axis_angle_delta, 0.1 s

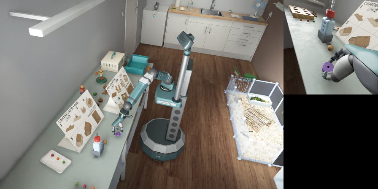R 356 678 815, -24 31 -92, 80 59 -1, 20, tips 15 22 124, 16 70 125, 6 44 65. Base. Camera -3 1747 2074, 14 -79 -60, -97 -23 8

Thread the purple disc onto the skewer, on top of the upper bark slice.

position: 0.7 -2.1 3.6; rotation: 0.03 -0.01 -1.00 1.3; gripper: 0.5; thumb: 0.1 1.2 -0.2; index: 0.1 -1.3 -0.3; middle: 0.0 0.0 -0.1
base: 0.0 0.0 0.0
